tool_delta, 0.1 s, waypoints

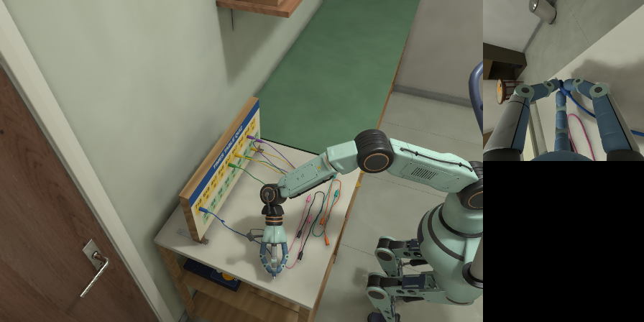R 40 1161 571, -4 65 -76, 4 76 65, 10, tips 0 -15 147, 12 2 144, -12 2 144. Base. Camera 1198, -4 73 68, 100 6 0

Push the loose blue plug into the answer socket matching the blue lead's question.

R515506465496521523490t500501500i485498493m514498493 B500500500
